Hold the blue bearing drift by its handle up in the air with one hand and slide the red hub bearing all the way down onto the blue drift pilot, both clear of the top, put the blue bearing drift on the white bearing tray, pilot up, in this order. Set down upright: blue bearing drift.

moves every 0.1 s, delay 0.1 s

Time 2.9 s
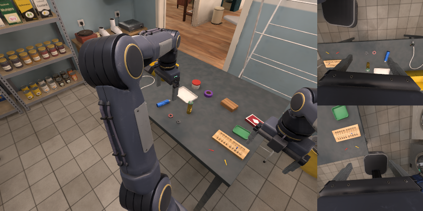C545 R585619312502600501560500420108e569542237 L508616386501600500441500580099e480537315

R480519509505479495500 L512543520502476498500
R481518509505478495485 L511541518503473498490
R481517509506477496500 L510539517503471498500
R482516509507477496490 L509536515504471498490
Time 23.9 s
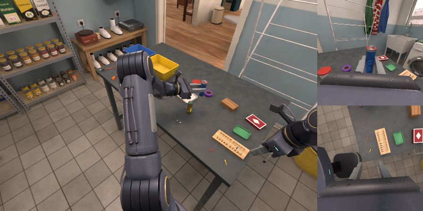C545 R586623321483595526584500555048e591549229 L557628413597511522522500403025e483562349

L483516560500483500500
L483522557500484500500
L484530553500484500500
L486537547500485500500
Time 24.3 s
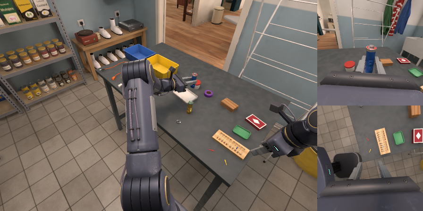C545 R586623321483595526584500555048e591549229 L550636438590512543543500410025e484572356

L490541534500489500500
L494540522501494500500
L497533510
L499525503
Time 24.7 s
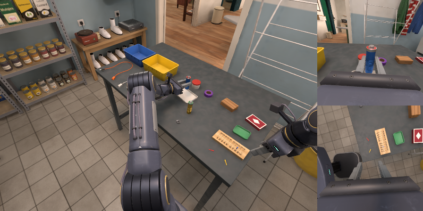C545 R586623321483595526584500555048e591549229 L546652451583512554555500416025e485588363

L500515500
L500508499
L500503499
hold
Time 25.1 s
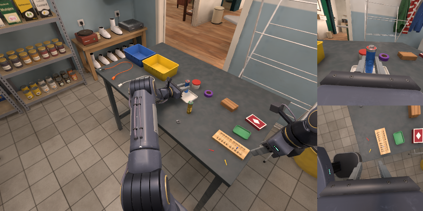C545 R586623321483595526584500555048e591549229 L546658452583511554555500416025e485595365

hold
hold
L500503498
L500507499
L500509499
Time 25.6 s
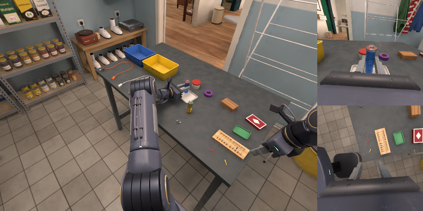C545 R586623321483595526584500555048e591549229 L546660452583512554555500416025e485596366

L500508499499500500500
L500506498
L500505498500500500500
L500503499
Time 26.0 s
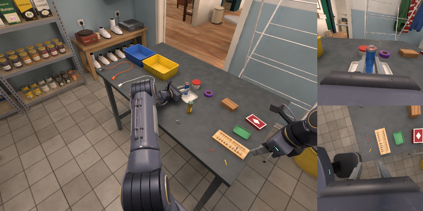C545 R586623321483595526584500555048e591549229 L546663452583512554555499416025e486599366

L499501499
hold
hold
L500500499500500500519
R500499499
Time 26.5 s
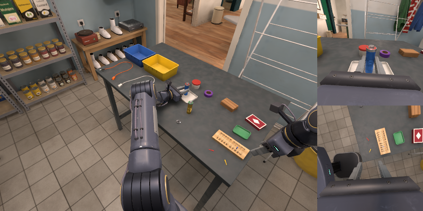C545 R586623321483595526584500555048e591549229 L546664452583512554555500416025e486601367

hold
hold
hold
hold
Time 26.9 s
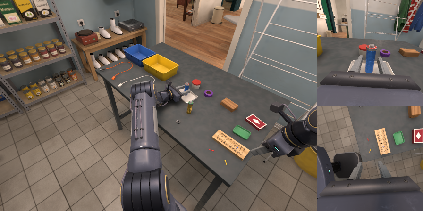C545 R586623321483595526584500555048e591549229 L546665452583512554555500416044e486601366

L498497497500500500516
L492494494
L485488489
L476476483
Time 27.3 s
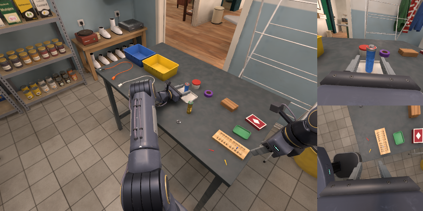C545 R586623321483595526584500555048e591549229 L544663451583512554555500416060e485599366

L469465480
L472460481
L478463485
L487471490e498475489
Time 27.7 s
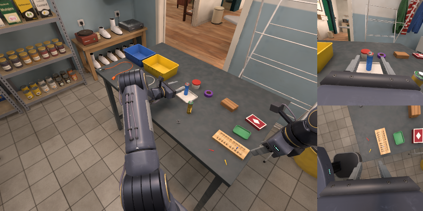C545 R587623321483595526584500555048e591549229 L533650444583512555555500417060e478585361

L492480494
L497488497
L498495498
hold
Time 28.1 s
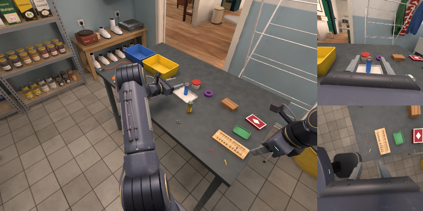C545 R587623321483595526584500555048e591549229 L530643442583512554555500416060e477577358

hold
hold
hold
hold
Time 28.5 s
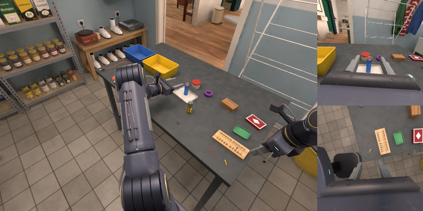C545 R587623321483595526584500555048e591549229 L530643442583512554555500416060e477577358

hold
hold
hold
hold
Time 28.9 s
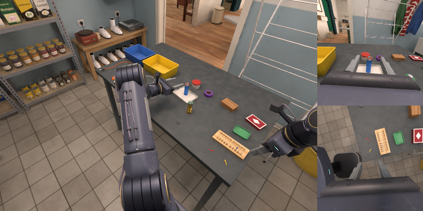C545 R587623321483595526584500555048e591549229 L530643442583512554555500416060e477577358

done
